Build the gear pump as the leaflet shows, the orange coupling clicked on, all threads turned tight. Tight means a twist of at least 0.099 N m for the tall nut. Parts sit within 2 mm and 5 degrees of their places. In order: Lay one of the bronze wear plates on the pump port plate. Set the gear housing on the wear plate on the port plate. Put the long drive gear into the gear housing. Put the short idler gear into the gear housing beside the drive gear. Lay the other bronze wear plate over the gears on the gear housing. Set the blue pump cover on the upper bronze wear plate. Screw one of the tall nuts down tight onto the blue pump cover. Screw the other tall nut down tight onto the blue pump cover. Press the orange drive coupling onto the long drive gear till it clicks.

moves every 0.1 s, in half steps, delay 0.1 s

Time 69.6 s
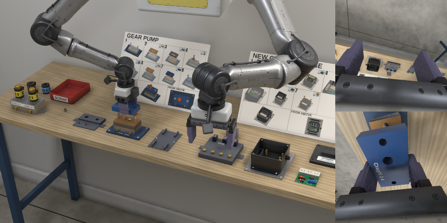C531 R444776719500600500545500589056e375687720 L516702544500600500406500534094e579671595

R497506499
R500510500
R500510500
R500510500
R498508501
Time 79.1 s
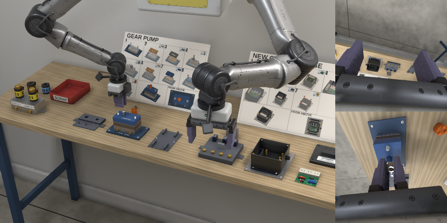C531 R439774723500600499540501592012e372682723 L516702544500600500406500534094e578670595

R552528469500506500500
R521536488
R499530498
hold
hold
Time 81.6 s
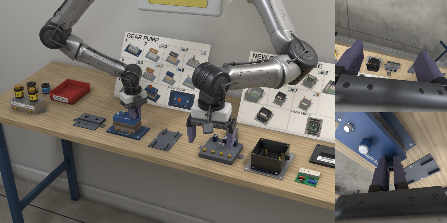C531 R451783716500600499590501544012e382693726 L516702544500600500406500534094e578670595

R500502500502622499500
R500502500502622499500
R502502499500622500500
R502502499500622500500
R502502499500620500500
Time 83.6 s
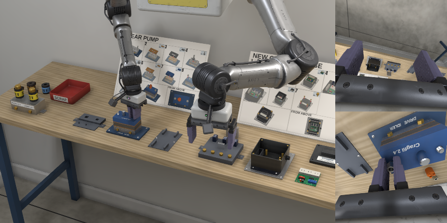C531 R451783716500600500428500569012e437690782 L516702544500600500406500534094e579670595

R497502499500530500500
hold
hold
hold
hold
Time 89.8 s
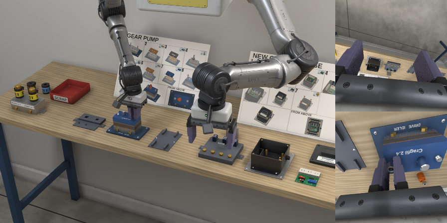C531 R451783716500600500415500552012e431690780 L516702544500600500406500534094e579670595

R497500499500574500508
R497500499500528500500
hold
hold
hold
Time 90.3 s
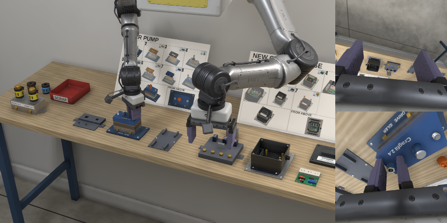C531 R450783716500600500445500584020e448689782 L516702544500600500406500534094e579670595

hold
hold
R502500499500452500500e439504496
R502500499500404500500
R496500499500378500500
R500500500500376500500
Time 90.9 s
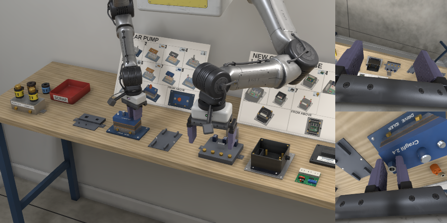C531 R451783716500600500422500562020e437690781 L516702544500600500406500534094e579671595

R500500500500376500500
R498500501500378500500
R500500500501378497500
R500500500502378499500
R500500500500380500500
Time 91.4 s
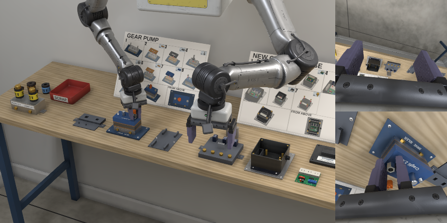C531 R451783716500600500409500458020e410691770 L516702544500600500406500534094e578670595

R500500500500378500500
R500500500500378500500
R500500500500378500500
R500500500502378499500
R500500500502378499500
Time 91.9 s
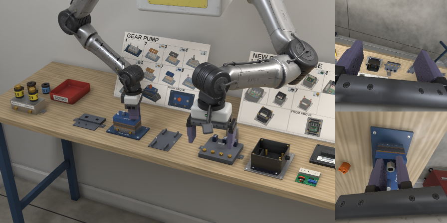C531 R451783716499600499495499400020e394692755 L516702544500600500406500534094e578671595

R501500497500378500500
R503500501499378498500
R500500500500378500500
R500500500500378500500
R502500499500378500500
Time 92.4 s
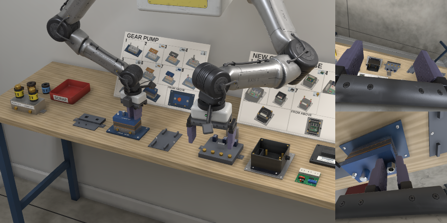C531 R451783716500600500586500450020e386693740 L516702544500600500406500534094e578671595

R500500500500380500500
R499500498500380500500
R500500500500378500500
R502500499500378500500
R500500500500386500480
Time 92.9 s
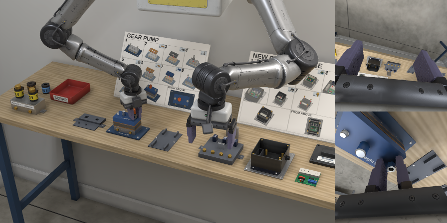C531 R451783716500600499585500553020e382693725 L516702544500600500406500534094e578671595

R500500500502426499500
hold
hold
R500500500500500500500
hold
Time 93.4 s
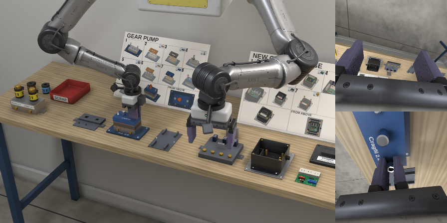C531 R451783716500600500545500589012e381694716 L516702544500600500406500534094e578671595

hold
hold
R500500500500550500500
R500500500500598500500
R500500500500620500500
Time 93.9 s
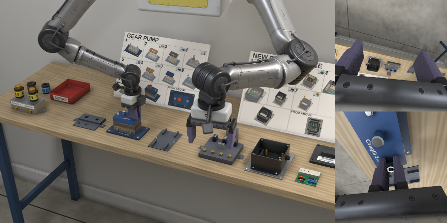C531 R451783716500600500564500577012e382694718 L516702544500600500406500534094e579671595

R500500500500620500500
R500500500500622500500
R500500500500622500500
R500500500500622500500
R500500500502622499500
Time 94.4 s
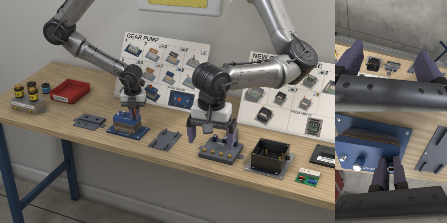C531 R451784716500600500598500480012e384693735 L516702544500600500406500534094e579671595

R500500500502622499500
R500500500500622500500
R500500500500622500500
R500500500500622500500
R500500500500622500500
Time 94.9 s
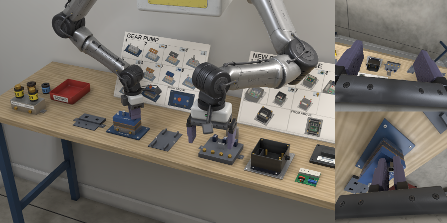C531 R451784716500600500527500404012e391693749 L516702544500600500406500534094e578671595

R500500500499622498500
R499500498499622498500
R499500498500622500500
R499500498500622500500
R499500498500622500500
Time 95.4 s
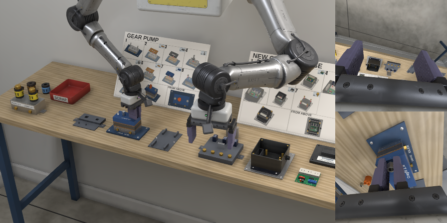C531 R451784716500600500427500431012e402692764 L516702544500600500406500534094e579671595

R499500498500622500500
R499500498500622500500
R499500498500622500500
R499500498500622500500
R499500498500622500500
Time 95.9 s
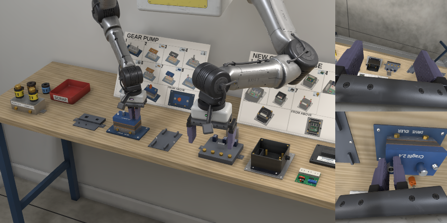C531 R451784716500600500406500533012e424691778 L516702544500600500406500534094e579671595

R499500498500612500510e613494519
R497500499500572500508
R498500501500528500500
hold
hold
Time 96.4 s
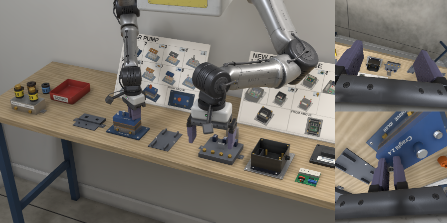C531 R451784716500600500445500584016e447690782 L516702544500600500406500534094e579670595

hold
hold
hold
R501500497500452500500
R501500497500404500500
R497500499500378500500
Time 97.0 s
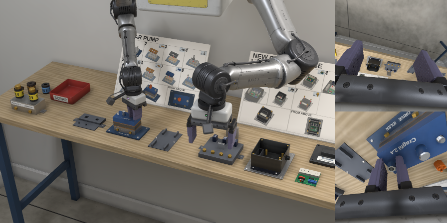C531 R451784716500600500428500570020e443690782 L516702544500600500406500534094e578670595

R501500502499378498500
R501500502499378498500
R498500501500378500500
R500500500500378500500
R500500500500378500500
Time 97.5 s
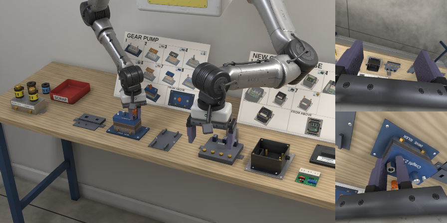C531 R451784716500600500405500469020e414691773 L516702544500600500406500534094e578670595

R500500500500378500500
R500500500500380500500
R502500499502380499500
R500500500502378499500
R499500498500378500500
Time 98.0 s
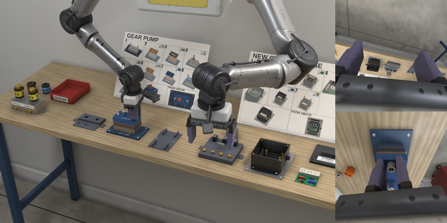C531 R451784716500600500484500401020e397692758 L516702544500600500406500534094e579670595

R500500500500378500500
R502500499500378500500
R500500500500378500500
R500500500500378500500
R500500500500378500500
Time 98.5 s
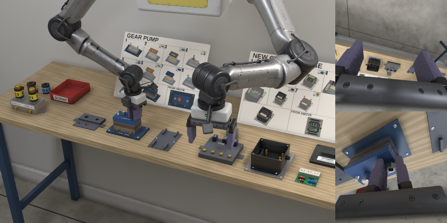C531 R451784716500600500580500440020e388693743 L516702544500600500406500534094e579670595

R502500499500378500500
R500500500500378500500
R500500500502378499500
R500500500502378499500
R501500497500378500500
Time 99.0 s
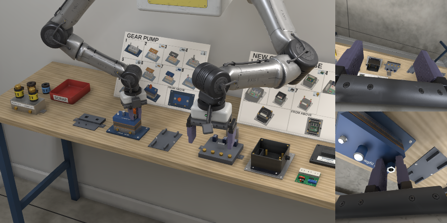C531 R451784716500600500590500544020e383693728 L516702544500600500406500534094e578670595

R500500500500386500480
R500500500500428500500
R500500500500472500500
hold
hold
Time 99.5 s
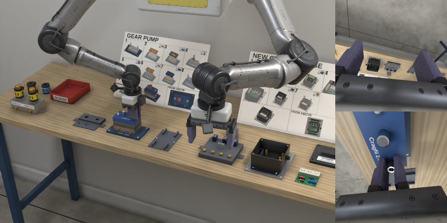C531 R451784716500600500545500590013e382694716 L516702544500600500406500534094e578670595

hold
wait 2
R502500499500548500500
R502500499502596499500
R502500499502620499500
R502500499500622500500
